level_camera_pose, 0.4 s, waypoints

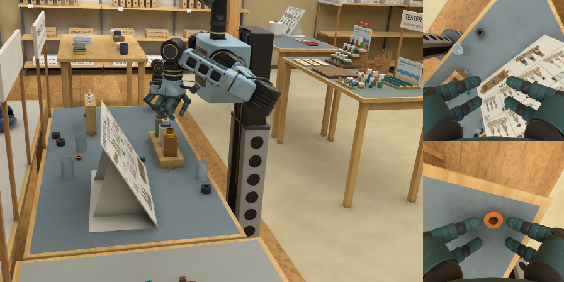R -241 728 2351, 0 100 0, 87 0 49, 34, tips 19 -25 110, 19 25 110, -19 25 110, -19 -25 109. L -101 478 1438, 0 100 0, -48 0 -88, 34, tips 19 25 109, 19 -25 110, -19 -25 110, -19 25 110. Base. Camera 728, 2 35 94, 100 -5 0
R440682838500600500587500549034t500500500i500500500m500500500r500500500 L475619609500600500452500412034t500500500i500500500m500500500r500500500 B500500500

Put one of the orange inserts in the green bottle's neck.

R440683838500600500587500549033t500502500i500498500m500498500r500502500
